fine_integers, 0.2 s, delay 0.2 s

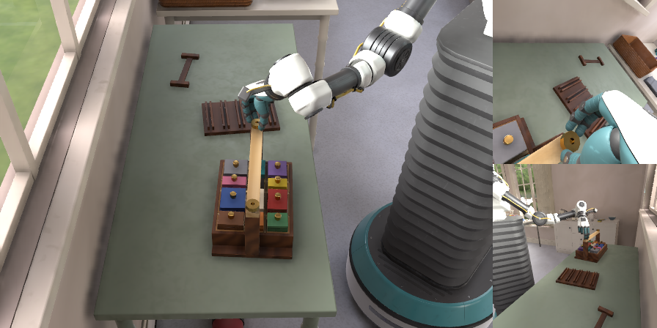R 537 -382 182, 1 0 -100, -31 -95 0, 24, tips 14 26 124, 24 65 125, 5 66 125, -10 43 56, -22 42 51. Base. Camera 1321 266 1030, -54 -47 -70, -66 75 0
53702,-38191,18214,31021,-4856,88,2399,1411,2635,12421,2364,6479,12519,507,6590,12534,-1001,4318,5585,-2189,4180,5111,0,0,0

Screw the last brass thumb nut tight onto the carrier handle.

53613,-38102,18179,31374,2109,30,2859,1451,2698,12420,2372,6654,12530,557,6701,12531,-1001,4068,6235,-2089,3930,5661,-9,-7,-3
